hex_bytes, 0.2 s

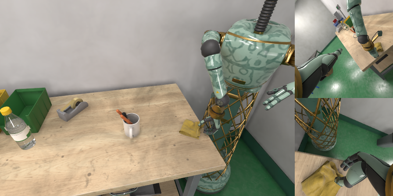R 280 637 576, -60 77 24, 71 64 -29, 29, tips 13 18 104, 18 60 106, 3 60 105. L 469 377 446, 0 100 0, 96 0 29, 25, tips 47 -87 63, 22 -121 81, 3 -128 85. Camera 1495, 0 62 79, 100 -1 0

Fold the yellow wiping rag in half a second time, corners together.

7AE7C271574B80A81FA378008008008008008008008008007F780C801800800800B1E800800800800800800800800800
